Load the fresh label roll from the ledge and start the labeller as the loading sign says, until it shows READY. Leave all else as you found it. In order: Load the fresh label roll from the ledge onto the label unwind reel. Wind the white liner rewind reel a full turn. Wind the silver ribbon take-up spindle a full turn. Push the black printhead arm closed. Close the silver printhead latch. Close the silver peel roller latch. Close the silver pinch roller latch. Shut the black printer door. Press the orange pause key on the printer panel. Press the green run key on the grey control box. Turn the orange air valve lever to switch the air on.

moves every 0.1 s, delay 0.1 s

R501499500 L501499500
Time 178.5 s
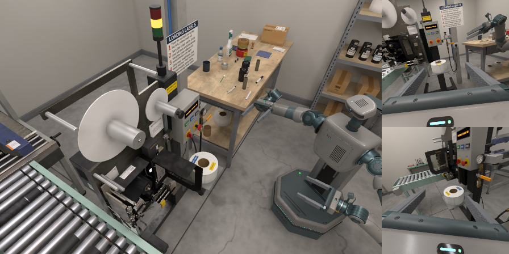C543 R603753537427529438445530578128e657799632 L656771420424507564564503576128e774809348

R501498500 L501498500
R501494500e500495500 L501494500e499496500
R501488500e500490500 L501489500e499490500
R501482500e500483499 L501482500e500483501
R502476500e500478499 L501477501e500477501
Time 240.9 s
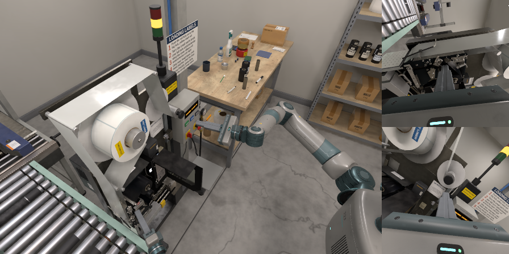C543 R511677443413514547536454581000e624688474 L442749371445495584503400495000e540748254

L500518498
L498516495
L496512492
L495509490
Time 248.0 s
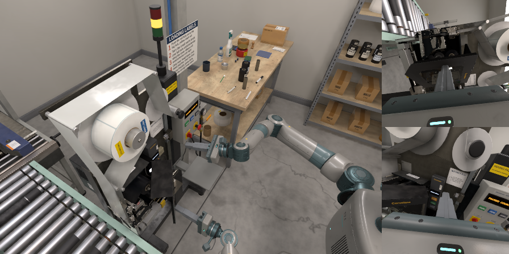C543 R495713433410525535534494594000e614712469 L480748372415500553500400500000e550765254

R470555488493497501500 L440498481
R468555491496497501500 L443498485
R467554493498497500500 L447498488
R466550496500497500500 L458499493
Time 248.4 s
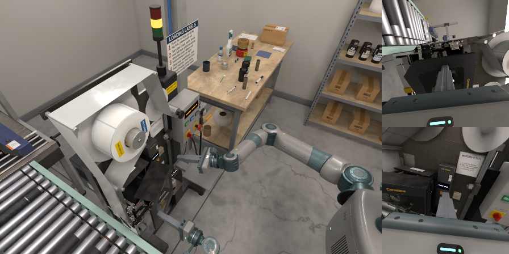C543 R485729430408526530532500595000e610723464 L463747367415500553500400500000e547760252

R465544499 L468498498
R465534505 L480499503
R465523509 L486499504
R471514510 L490498505
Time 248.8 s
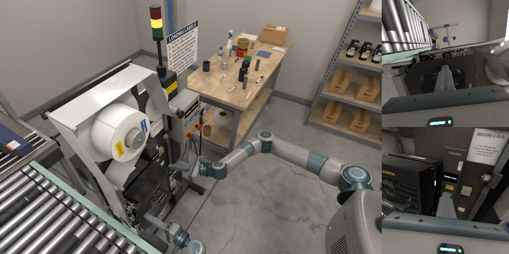C543 R472744430408526529530500596000e605729458 L452747367415500553500400500000e545758254

R479508509500499500500 L490498506
R488503506 L492498506
hold
hold
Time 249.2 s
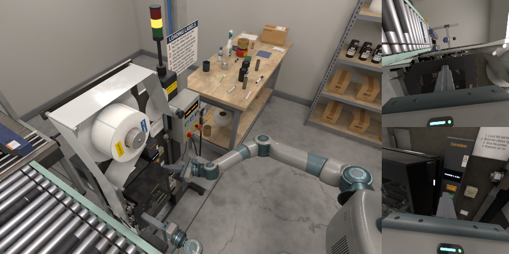C543 R466746432408526528529500596000e603730455 L450747367415500553500400500000e545757256

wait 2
R501500501
hold
R501501502
R500502504
hold
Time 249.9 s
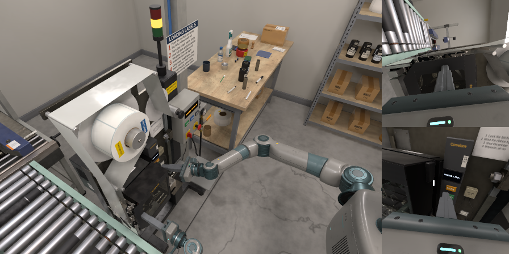C543 R466746432408526528529500596000e603730455 L450747367415500553500400500000e545757256

hold
R501500502
hold
hold
hold
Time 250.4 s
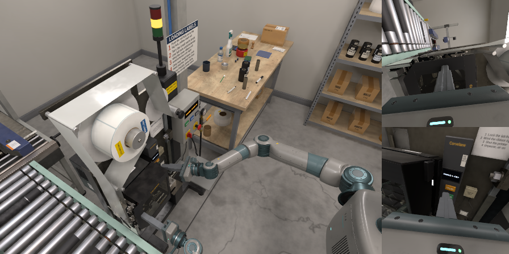C543 R466747433408526528529500596000e603730456 L450747367415500553500400500000e545757256

R497500503 L500498503500500500540
R492499506500500501500 L506497498500500500540
R486499509500501501500 L516496490500500500540e503500485
R484497511 L528491479500500501540e505500473
R485496509 L540495469500500500540e510503462
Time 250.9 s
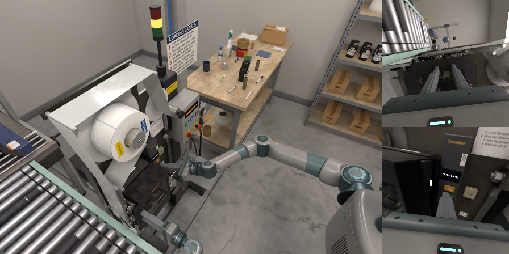C543 R462748436408526528529500596000e601730454 L452747366415500553500400500054e545757252

R487496508 L544494464500500500540e513504458
R488498507 L543495465500500500540e514503459
R489499508 L540495468500500500520e514502463
R490499507 L531497476e511501472
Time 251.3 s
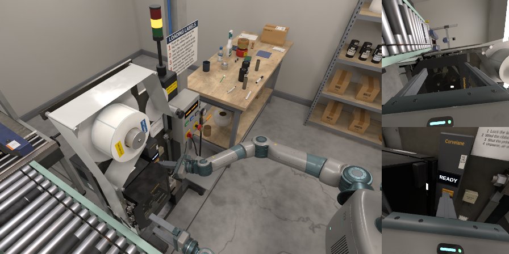C543 R459747438408526528530500596000e599729452 L468745353415500553500400501128e550758237

R493499505 L521499484e508501481
R507499497 L509501492
R524499488 L504501497
R539496488 L502499499
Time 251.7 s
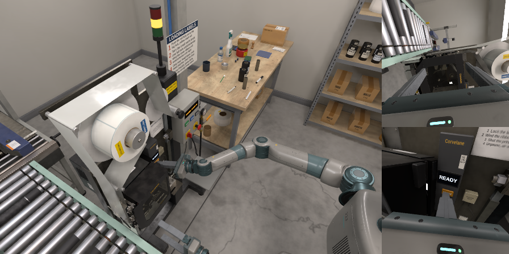C543 R459747438408526529530500595000e600729453 L472745349415501553500400500128e552758232

R550492496
R551484516500501501500
R549481534500502500500
R546480547
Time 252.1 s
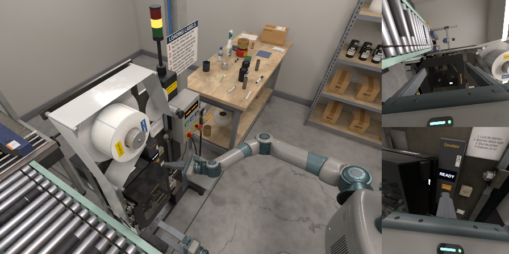C543 R475744439408525529531500595000e611729463 L473745348415500553500400500128e552758232

R546479553500502500500
R546478554500502500500
R546478553500503500500
R546478553500503500500
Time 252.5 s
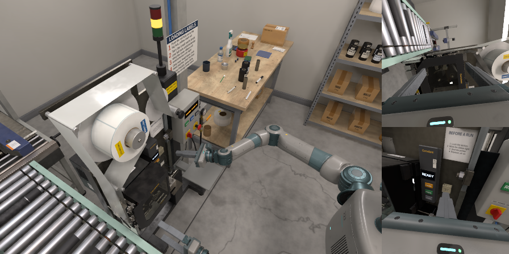C543 R490737457409526532533500594000e627724476 L473745349415500553500400500128e552758232

R544479553
R539480553500502500500
R531482552500502500500e539482517
R518486548500503500500
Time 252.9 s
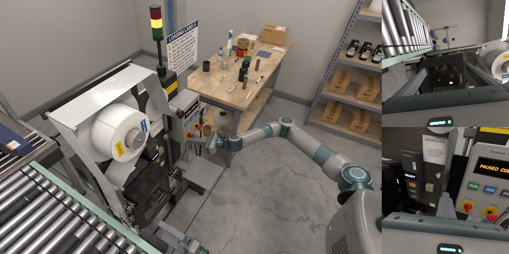C543 R502731473409526534535500594000e643719484 L473745349415500553500400500128e552758232

R506491544
R499494534
R497496525500501500500
hold
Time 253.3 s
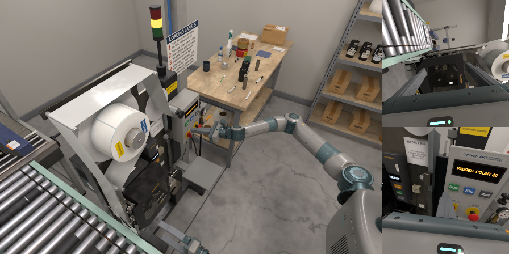C543 R504728488410526536537500593000e648716485 L473745349415501553500400501128e552758232

R500498505
hold
hold
hold
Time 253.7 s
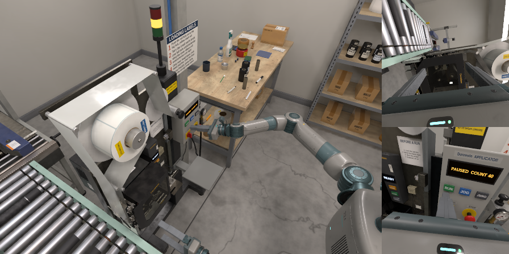C543 R504728490410526536538500593000e648716485 L473745349415500553500400501128e552758232

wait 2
R501498497
R500497496 L500500499
R500497496
hold
R501498498
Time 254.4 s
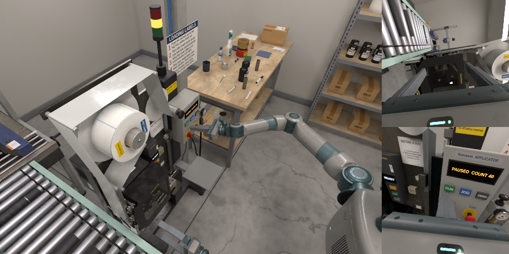C543 R504728489410526536538500593000e647716485 L473745349415500553500400501128e552758232

hold
hold
hold
R495498503
R490498507
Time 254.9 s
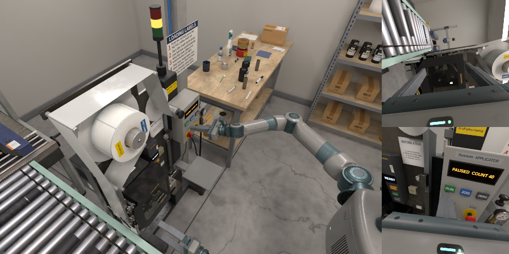C543 R503728489410526536538500593000e647716485 L473745349415500553500400501128e552758232

R485498510
R484498511 L501499499
R484498510
R486498508
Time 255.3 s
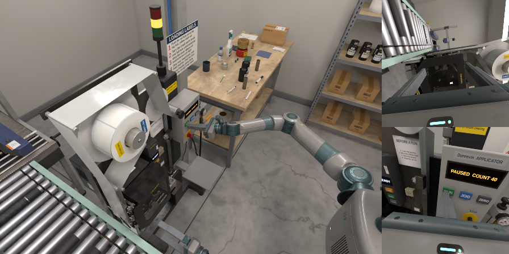C543 R498728493410526536537501593000e643715484 L473745349415500553500400500128e552758232

R490498506
R493498504
R507498496
R523499488
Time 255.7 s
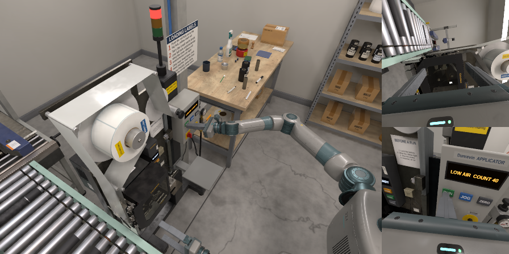C543 R498728493410526536538500593000e642715483 L473745349415500553500400500128e552758232

R536501488501501501500
R545504495501501501500
R545507515501502502500
R541513534501503502500
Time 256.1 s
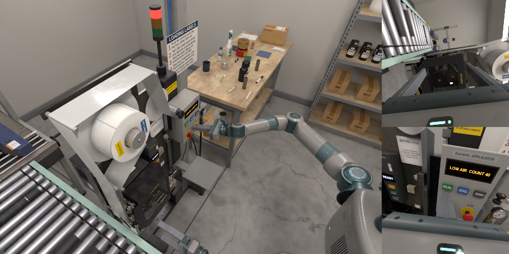C543 R510729491411525537539500592000e653716487 L473745349415500553500400500128e552758232

R537517548501504502500
R536520554501504502500
R536520556502504503500
R537519555502504503500
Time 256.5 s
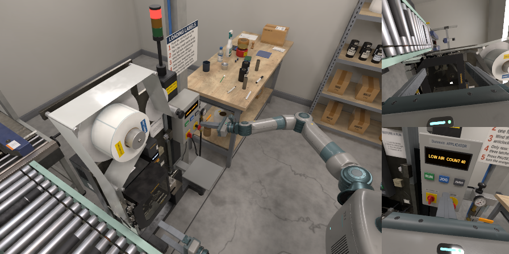C543 R522736508412522542543500590000e667718489 L473745349415501553500400501128e552758232

R537518556502504503500
R536518555501504502500
R536519555501505502500
R536519555501505502500
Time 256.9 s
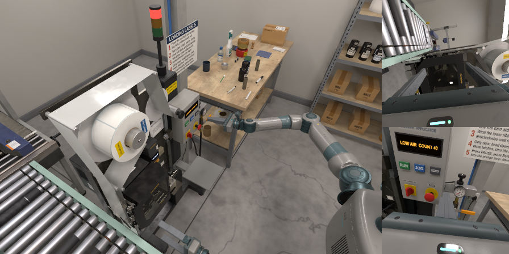C543 R535743530414519547548500588000e677720489 L473745349415500553500400501128e552758232

R536519556502505503500
R535518555502504503500
R530518552502504503500
R521517547
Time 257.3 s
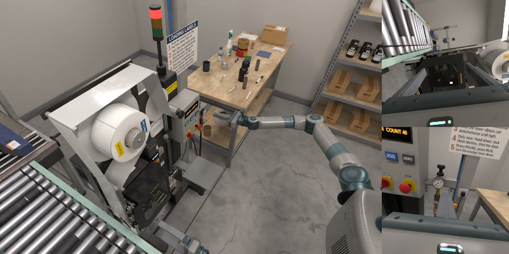C543 R546750548415515551552500586000e683723489 L473745349415500553500400501128e552758232

R505517538501503501500
R491515529
R485512519
R486507511
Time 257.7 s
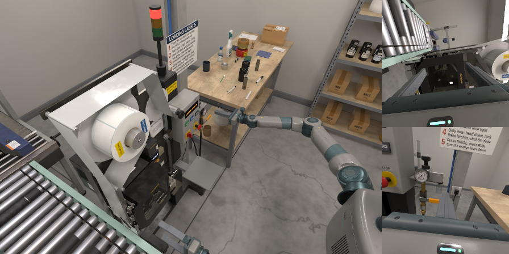C543 R544755558416514552553500585000e678729488 L473745349415501553500400501128e552758232

R492503505
hold
hold
hold
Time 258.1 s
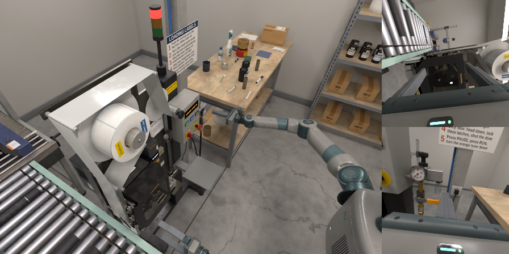C543 R542756559416514553553500585000e675730487 L473745349415500553500400501128e552758232

hold
R497499501
R493501503
R488505506
R486509507500499501500
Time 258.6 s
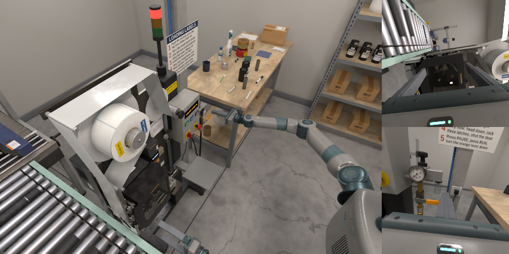C543 R540757561416514553553500585000e672731487 L473745349415500553500400501128e552758232

R489514506
R494519502
R497523499
R498526495
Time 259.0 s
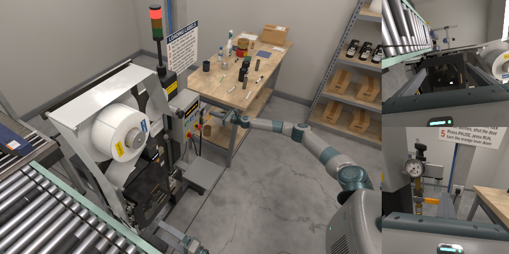C543 R537761562416513552553501585000e667738485 L473745349415500553500400501128e552758232

R497535493
R495538489
R492537484
R490534481
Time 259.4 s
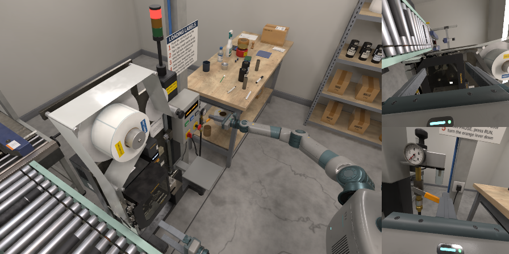C543 R536773561416512553553500585000e664748481 L473745349415500553500400501128e552758232

R487530476
R485527473
R482522469
R481517467
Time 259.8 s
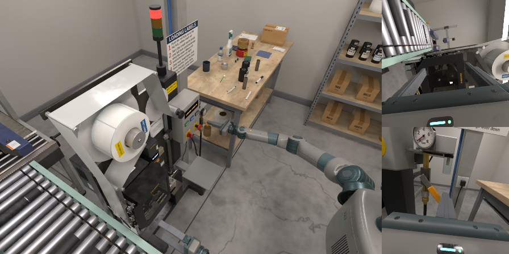C543 R532781554417513554554500584000e662755477 L473745349415500553500400501128e552758232

R481512467
R482506469
R484502471
R485499473
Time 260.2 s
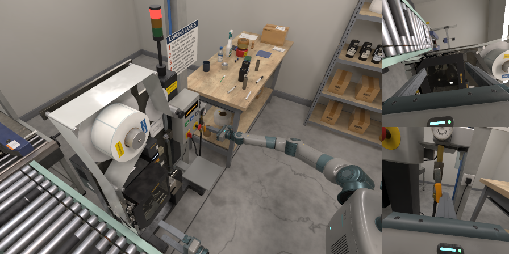C543 R528784547417513554554500584000e660757476 L473745349415501553500400501128e552758232

R486498475
R487497476
hold
R488497477
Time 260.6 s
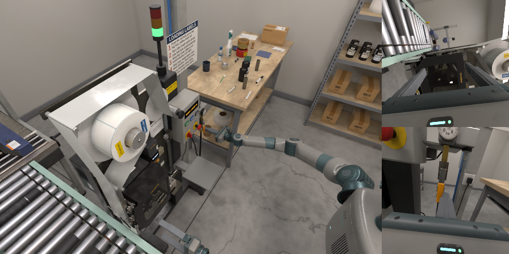C543 R527784546418514556556500583000e660757476 L473745350415501553500400501128e552758232

hold
hold
hold
hold
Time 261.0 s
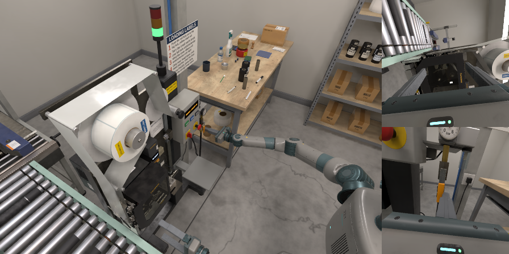C543 R527784546419514557557500582000e659757476 L473745350415500553500400501128e552758232

hold
hold
hold
R491497482
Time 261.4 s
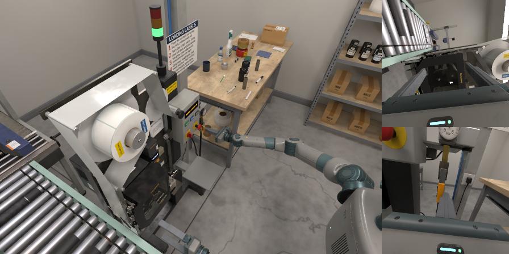C543 R527784546419514557557500582000e659757476 L473745350415501553500400501128e552758232

R496497487
R506497493
R517497496
R530496491
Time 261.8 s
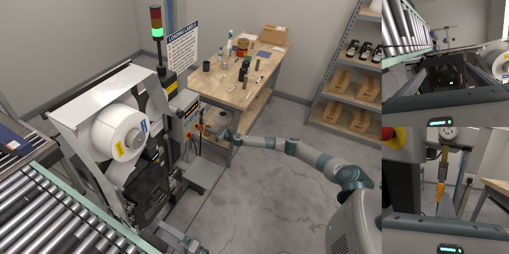C543 R528784546417514554555500584000e661757476 L472745348415501553500400501128e552758231

R542494482499497499540
R549489476498498498540
R548487472497499496540
R544485466496499494540
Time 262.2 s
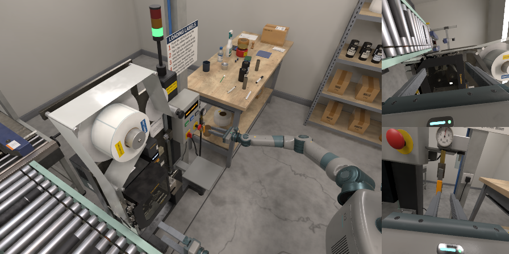C543 R543782540416516552553501585040e678751480 L473745348415500553500400501128e552758231

R541482463496500493540
R533484467496500493540
R525488474497500495540
R514493485498499497519
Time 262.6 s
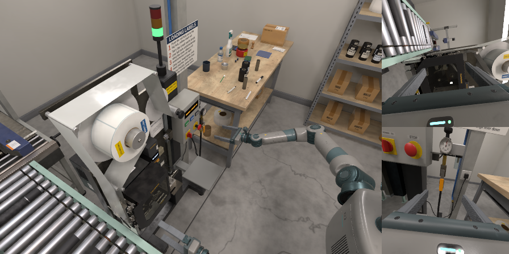C543 R555777529418524552553500585128e691736485 L473745349415500553500400500128e552758232

hold
hold
hold
hold
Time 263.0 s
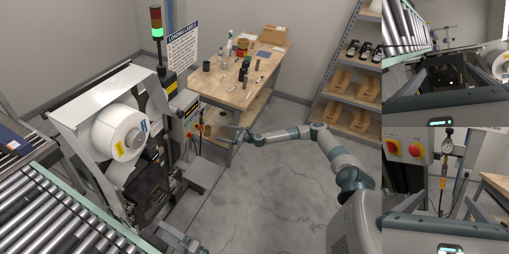C543 R556777528418526551553501585128e692734486 L473745349415501553500400501128e552758232

hold
hold
hold
hold
